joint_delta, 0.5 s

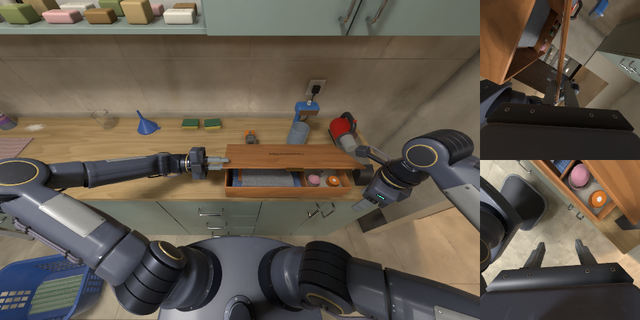R joints 119 41 135 119 -46 100 -25, 242 -362 202, 0 0 -100, 71 -70 0, 60. L joints 53 45 51 118 46 53 -15, 388 53 183, 0 -100 0, 47 1 88, 15. Torso joints 506. Base. Head 0 53. Camera 46 0 652, 61 0 -80, 0 -100 0

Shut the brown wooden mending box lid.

L518534497517471474404499 B500500500
